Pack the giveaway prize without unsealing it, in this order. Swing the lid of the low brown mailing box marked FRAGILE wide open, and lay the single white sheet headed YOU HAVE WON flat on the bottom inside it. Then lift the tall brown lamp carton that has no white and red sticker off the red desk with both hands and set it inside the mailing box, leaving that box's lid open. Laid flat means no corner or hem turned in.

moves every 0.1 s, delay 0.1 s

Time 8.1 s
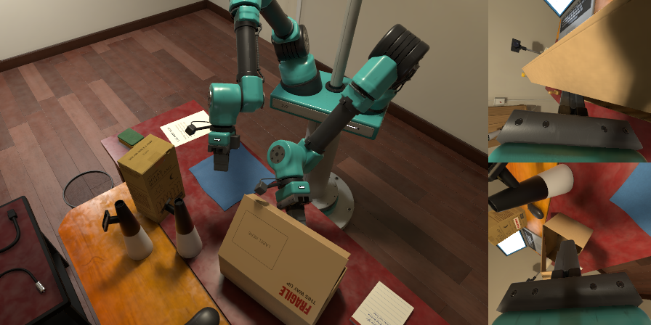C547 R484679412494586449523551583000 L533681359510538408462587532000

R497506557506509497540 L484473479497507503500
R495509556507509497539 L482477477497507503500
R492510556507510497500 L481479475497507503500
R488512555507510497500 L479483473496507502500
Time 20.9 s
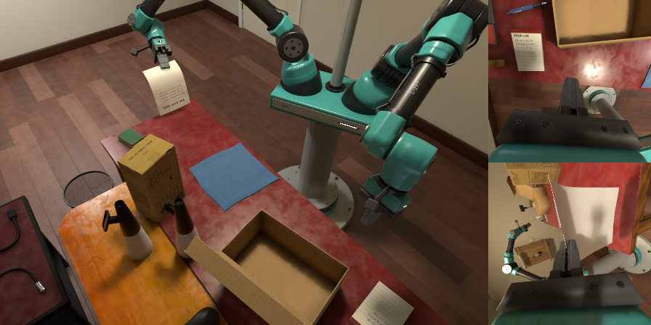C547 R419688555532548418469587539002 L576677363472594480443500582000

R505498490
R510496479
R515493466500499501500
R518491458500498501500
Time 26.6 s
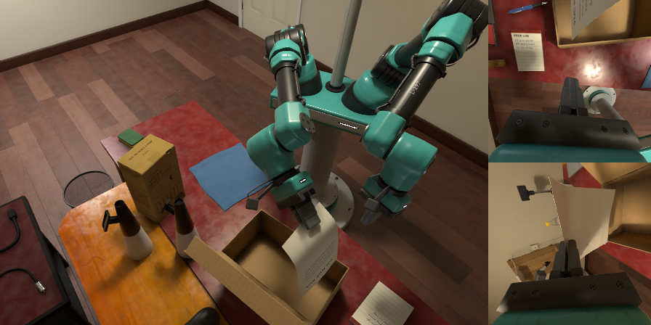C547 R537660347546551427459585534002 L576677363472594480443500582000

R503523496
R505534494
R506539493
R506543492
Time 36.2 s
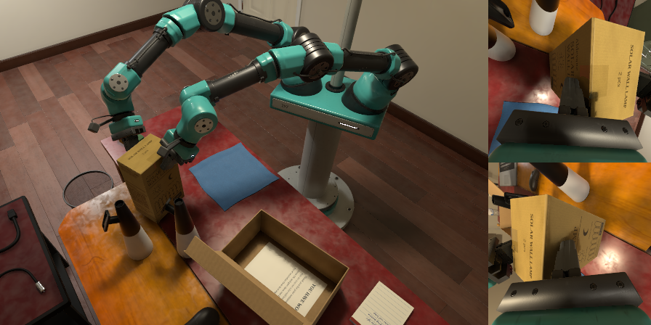C547 R416685426525571435415549521000 L442683414443580482432466565000

R509499496 L493499505
R509494497 L494494507
R511487497 L495487508
R511482498 L495481509
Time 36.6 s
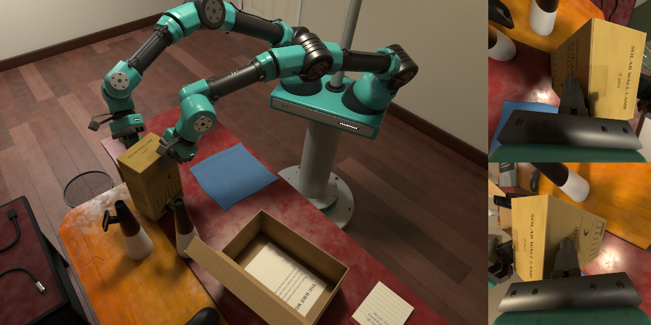C547 R417682427525571435415549522000 L442680415443580481432467565000

R512481498 L495480509
R512483498 L495480509
R512486497 L495484508
R510492496 L494491508
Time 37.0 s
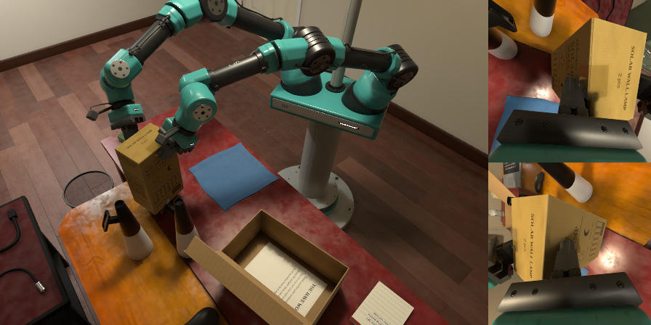C547 R418675428524572434415549522000 L443673416444580481432467565000

hold
hold
L493499505
hold
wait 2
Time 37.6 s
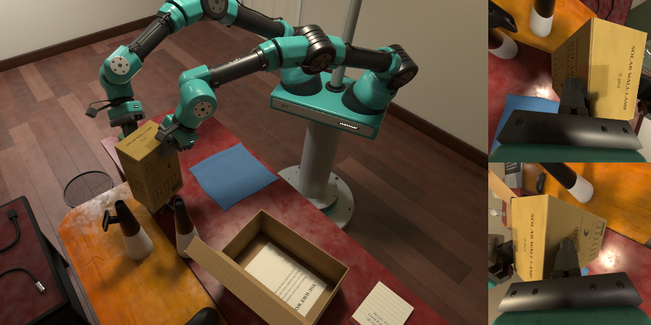C547 R418673428524572435415549522000 L443672417444581481432467565000

R511508496499498498500 L494506507500501501500
R511515497 L495513509
R511520498498498497500 L495516510499501500500
R512521498498498497500 L495517509
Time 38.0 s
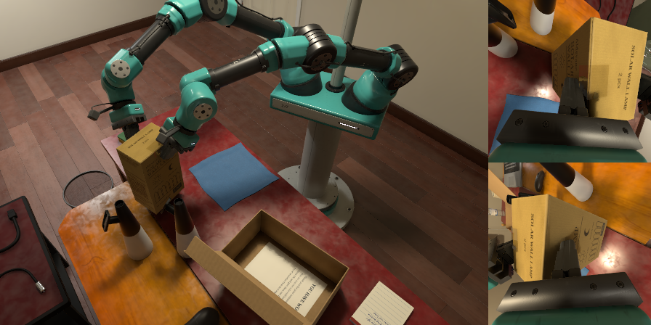C547 R418678429525570434416550521000 L443677418445581480431469566000

R511519497499498497500 L494515508500501500500
R511514496 L494512507
R510511495499498498500 L494510507
R510509494 L494508506
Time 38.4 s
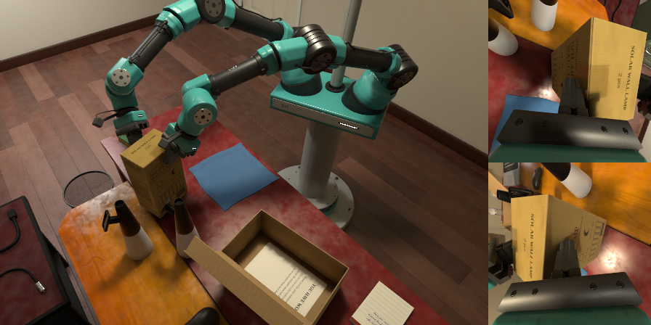C547 R419684430526570433417551521000 L444682418446582480431470566000

L493504505
hold
R510502494
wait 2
R507502496 L496501503
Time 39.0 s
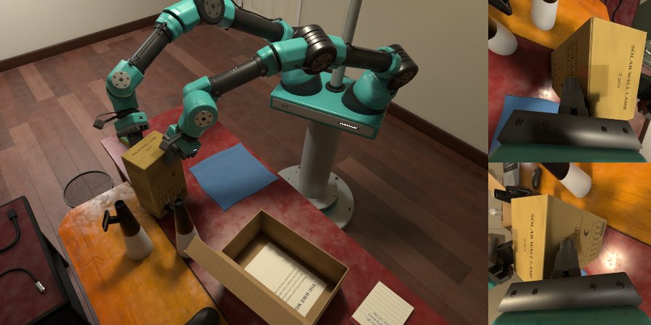C547 R419685430526569433417552521000 L444683418446582480431470566000

R505501498 L499501501
R502497500503499500500 L503501498
R500492501506500501500 L508501495
R498482502510501502500 L514502494502503503500
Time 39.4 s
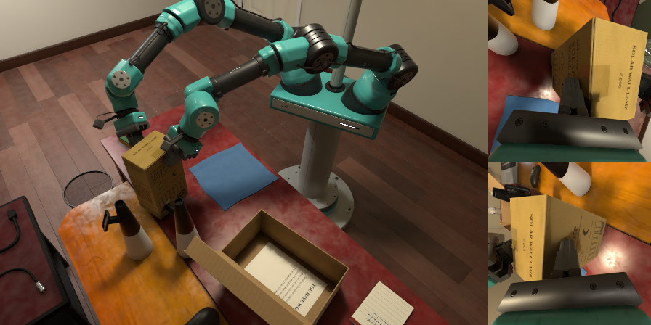C547 R419684430526572436416550522000 L446683417445581480431470566000

R497475503514503504500 L518503497503505506500
R499473502516504505500 L517503504505507509500
R500474501517504505500 L515504510508508511500
R506478497517503505500 L514504512509509512500
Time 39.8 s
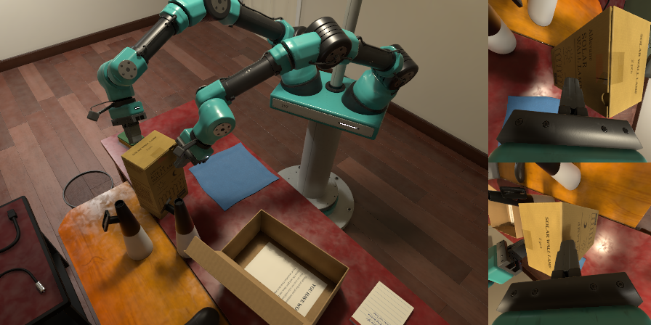C547 R418674432520584450416541535000 L452685418436576490440459569000

R513483492517503506500 L513503513508510512500
R522490485517504506500 L513504513508510512500
R528495480517504506500 L511503512508509511500
R531498478517504505500 L509502509507507509500
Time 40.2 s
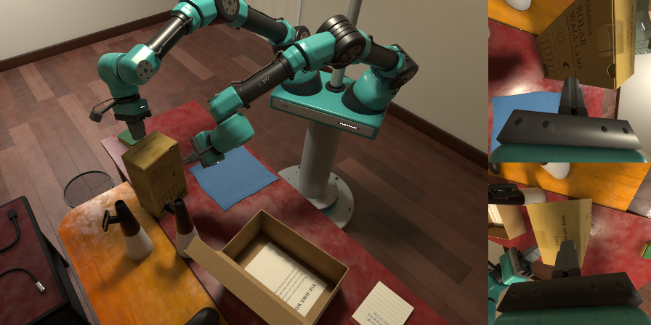C547 R427667426510596475415521549000 L458686424422562509461440570000

R531499479517504505500 L506500507505506507500
R528501481515504505500 L503500504
R523505483513503504500
R513512490508501502500
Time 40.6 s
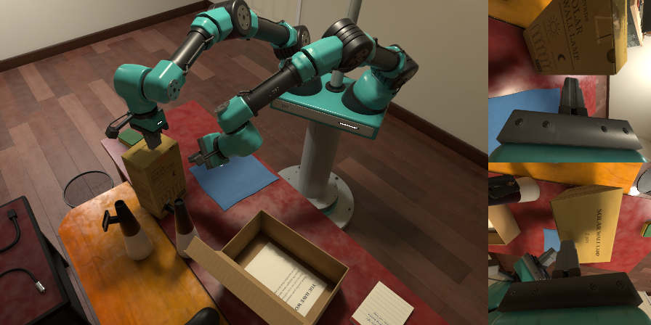C547 R438668417503600497418504557000 L460686426419557516468435569000

R506516496503500501500
R500510501
R500504500
hold
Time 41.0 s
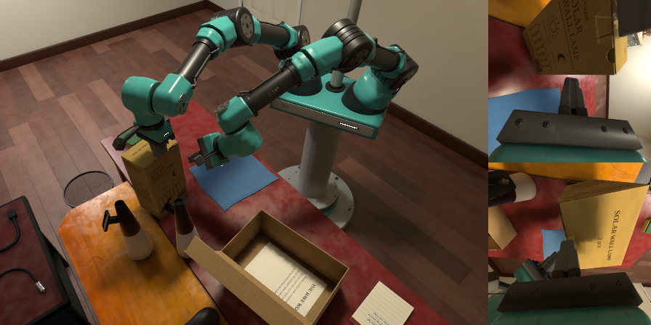C547 R440672416502600500418502557000 L460686426419557516468435569000

hold
hold
R496502503 L500500500
R493505505
R495506503
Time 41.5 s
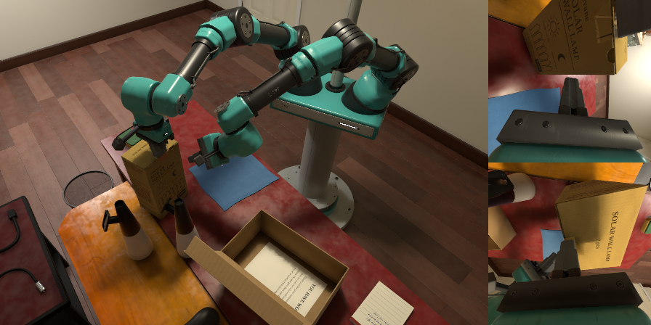C547 R438673417502600500418502557000 L460686426419557516468435569000

R498507501
R499507500
R499506500 L500500500
R499505500
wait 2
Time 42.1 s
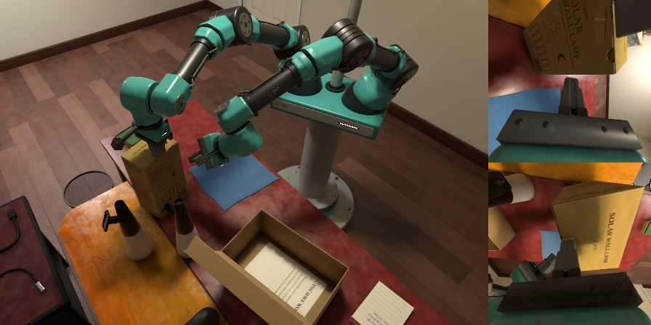C547 R438673418502600499418502557000 L460686425419557516468435569000

R499505501
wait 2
R499506500
R500508500
R500510500
R499511500
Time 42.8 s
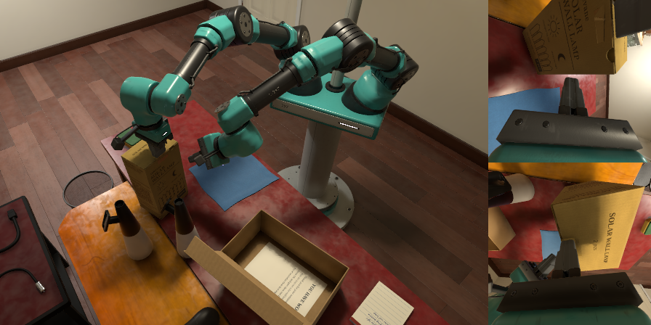C547 R438673417502600499418502557000 L460686426419557516468435569000

hold
hold
R499512500
hold
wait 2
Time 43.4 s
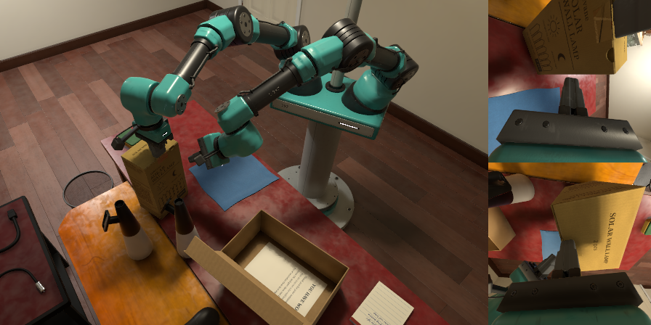C547 R438673417502600499418502557000 L460686425419557516468435569000

hold
R499507500 L498500499499500500500
R498502501500500499500 L498500499497499501500
R494495504497500497500 L497500499496499501500
R487489509494500494500 L497500498496499501500
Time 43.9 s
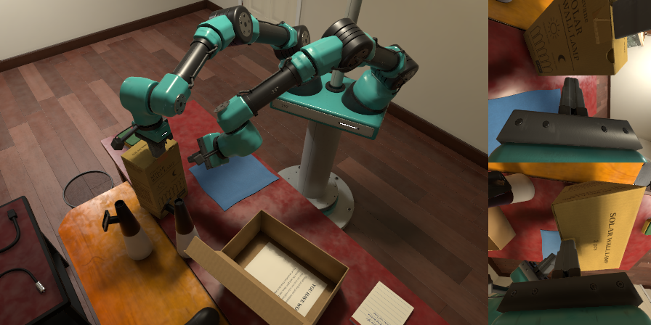C547 R437672418504600497418505557000 L459686425419557513468437571000

R480489517490499490500 L496501497495498501500
R475494525487498488500 L496500497493498501500
R472497530486499487500 L495499498492498501500
R472500531485499486500 L495499496492498502500
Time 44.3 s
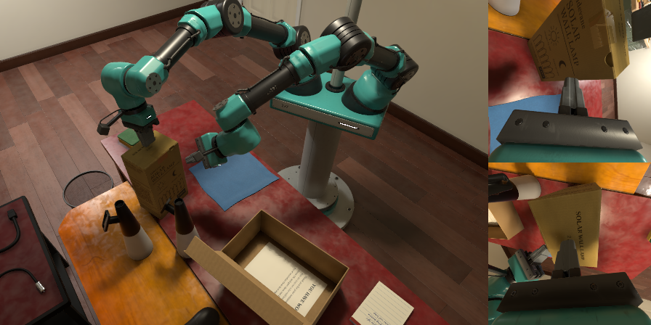C547 R427669428520596480419527552000 L457686424417556506467444576000

R472503531485499486500 L495500496493498502500
R475507529485499487500 L495500497493498501500
R484520518486498488500 L496500498494498501500
R491532509487498488500 L497499498495498501500
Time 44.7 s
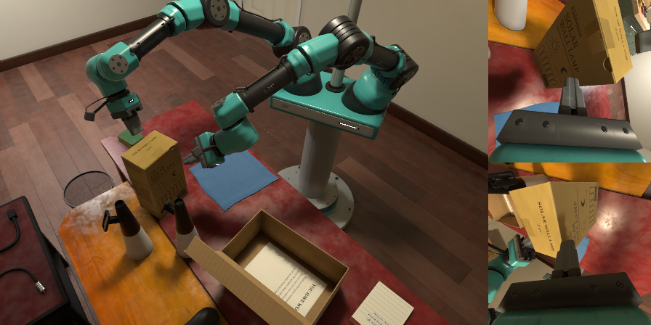C547 R418674440537584460426553542000 L455686423416554498466451580000

R498534503490499490500 L498500497497498501500
R500525501493500493500 L498499499497499501500
R501513499
hold
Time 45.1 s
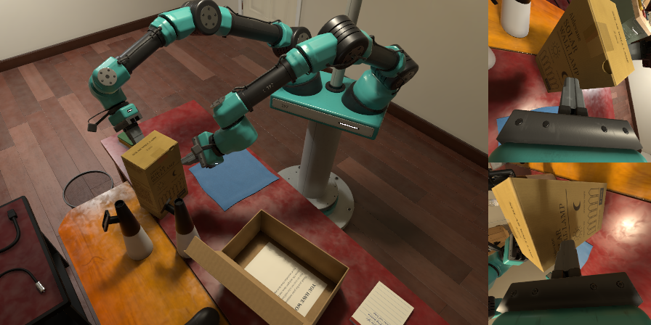C547 R417685440546575452432564535000 L455686422415553494465454582000

R500500500
hold
R501501500 L499501499
R508507500 L492501499
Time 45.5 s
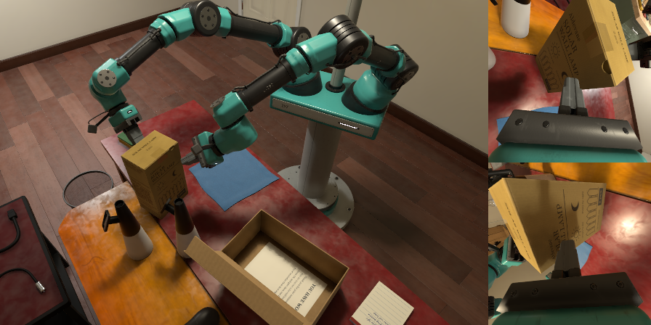C547 R417685440546575452432564535000 L455686422415553494465454581000

R514512500499500500500 L484502500500500499500
R515510497 L482502502
R511505493 L486502504
R507502494 L492501502
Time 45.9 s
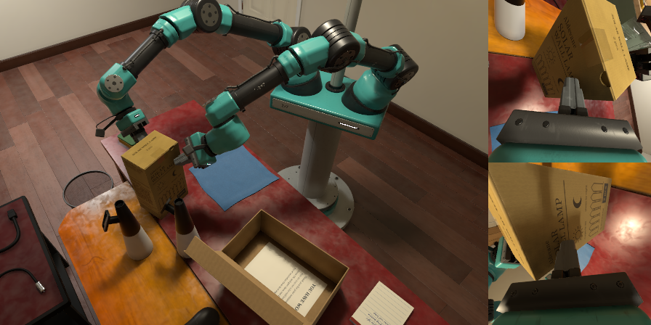C547 R423689439546574452432565534000 L448687422416554494465454582000

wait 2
L500500500
R500500500
R502500499 L498500502
R505500497 L495500503
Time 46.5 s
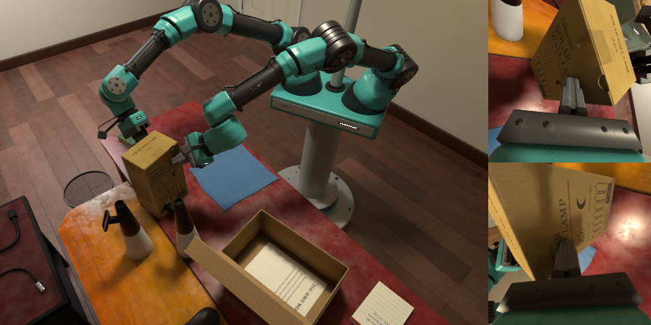C547 R423689438546574452432565534000 L447687423416554494465454581000

R506499496 L493500504
R507499496 L493500505
R508500496 L493500505
R509499495 L493499505
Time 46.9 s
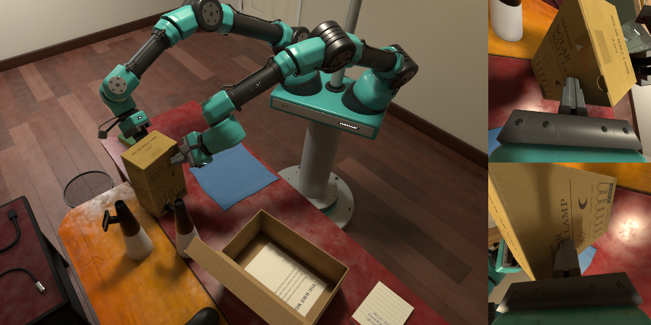C547 R424689438545575452431564535000 L447687423416554493464454581000

R509493496 L493493507
R510487497 L494486509
R511483497 L494481510
R512481497 L495481509
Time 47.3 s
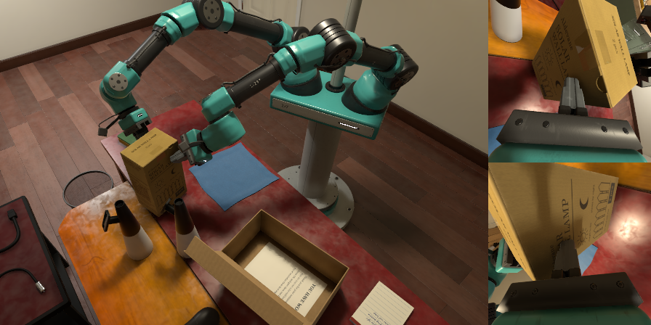C547 R425685439545575452431564535000 L447683424416554493464454581000

R512482497 L494482509501501501500
R511485497 L494484509
R510492496 L493491508
hold
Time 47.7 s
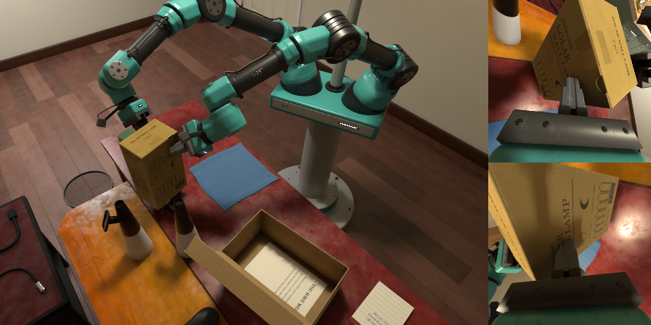C547 R426678440545575452431563536000 L448676425416554493464454581000

hold
hold
R514497500 L497496513
R519492507 L502491520
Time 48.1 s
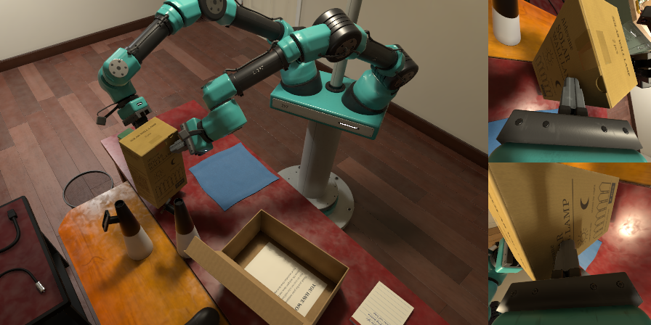C547 R426677441545575452431563536000 L448676426416554493464454581000

R525487512 L508486525
R530486513 L513485526
R538483506 L521482518
R544483495 L526482507
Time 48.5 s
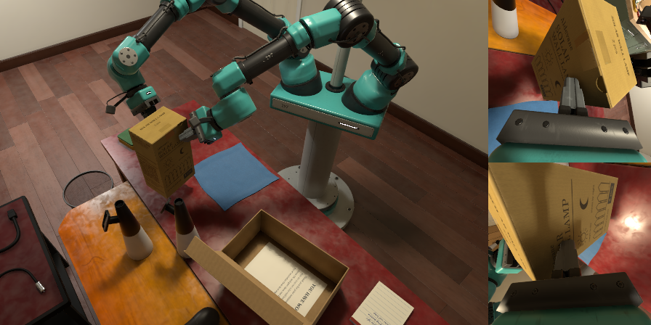C547 R435671447545575452431563536000 L458669433416554493464454581000

R546485482499499498500 L529484493
R547487473 L530486484500503501500
R547489468 L529488478
R548488468499500499500 L530487478
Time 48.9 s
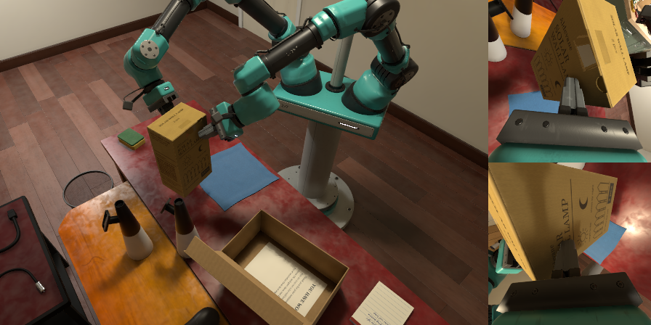C547 R451665439545575451432564535000 L474663424416554494465454582000

R547488468 L529488478501502501500
R547488468 L529489478
R548489467 L530489477
R548489467499500499500 L530488477501502500500
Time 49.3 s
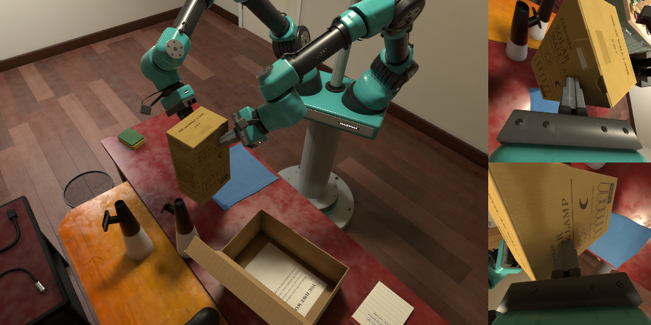C547 R468659427544575451432564536000 L490657412416554495465454582000

R546490466 L528490476
R546490464 L528490475500502501500
R544492464 L527493474
R544493462499500498500 L526493472501502501500
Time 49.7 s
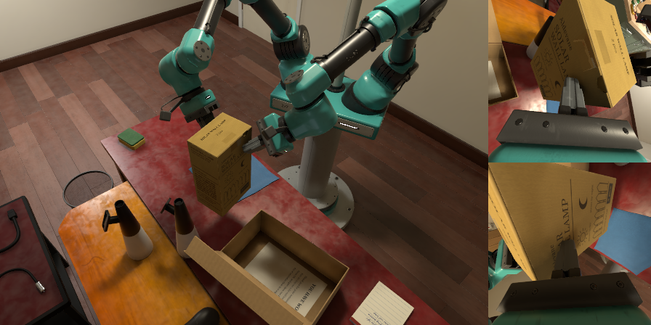C547 R483655414543575451432563537000 L505653399416554495466455582000

R543496461 L524495470
R542496460 L524496470
R540497459499499499500 L523498469
R539498458 L521499467
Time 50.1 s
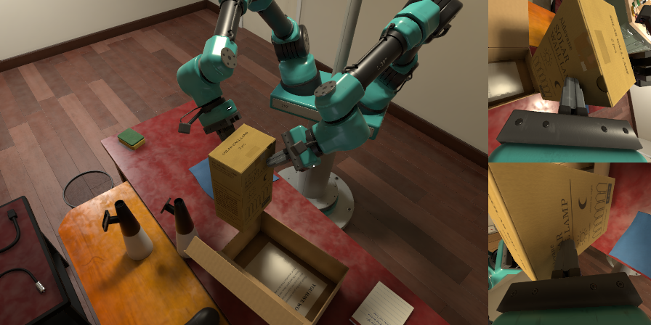C547 R495653401544575450433564538000 L517651386416555496467454582000

R538500457 L520500466
R537501457 L519501467
R538501456 L519501466
R537500457 L519502466
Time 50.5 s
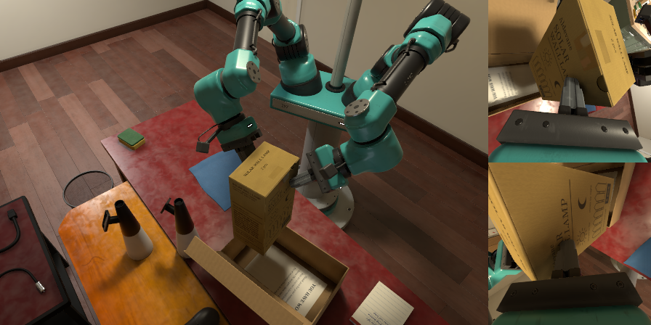C547 R509653381544575451433564538000 L531651367416555496467454582000

R536500460 L517501469
R533501463 L514502472
R527501471 L509501480
R522501478 L504502487
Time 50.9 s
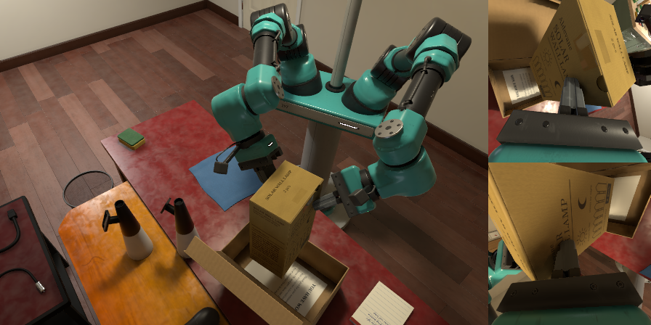C547 R518653368544575451433564538000 L540651353416555496467454582000

R516500487 L497500495
L493501501
hold
hold
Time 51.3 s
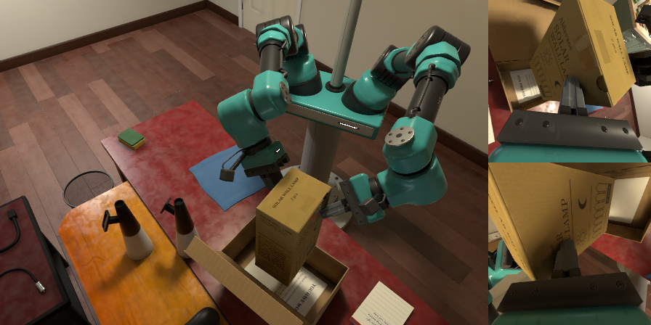C547 R520653365544575450433564538000 L542651350416554496467454582000

R509500496
R509501496 L491502505
R509508497499502499500 L489508505501504501500
R509516498499504499500 L488516505501506501500
R509523498499503499500 L488525505501505501500
R509528498499502499500 L489530505501504501500
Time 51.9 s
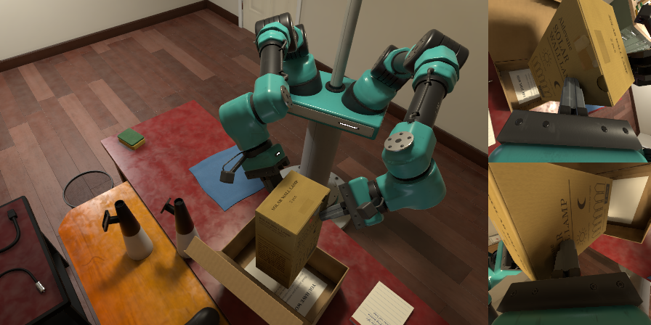C547 R520657365542575449434564540000 L541655350416554499470454584000

R509532497 L490533505
R509534497 L490535506
R509534497 L491535506
R509534496 L491535506
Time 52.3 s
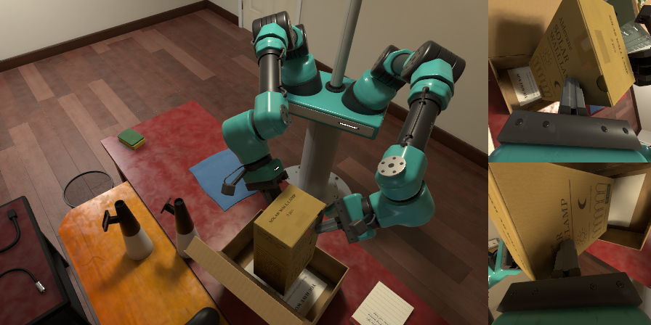C547 R520669366541575448435564541000 L541667350416554501471454584000

R508531496 L491532506
R508527496 L490528507
R508519497 L490521506
R509514496 L491516506
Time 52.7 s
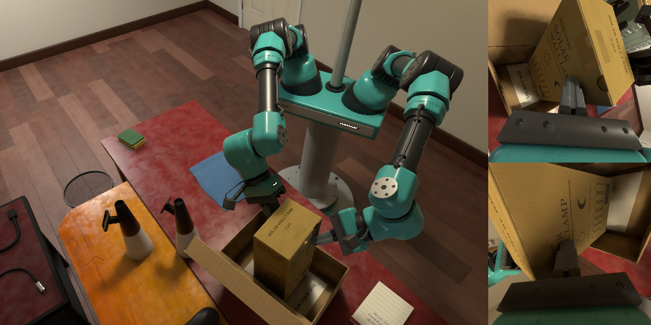C547 R520684366541575448435564541000 L541681350416554501471454584000

R509510496 L491511506
R509510496 L491510506
L490506506
hold
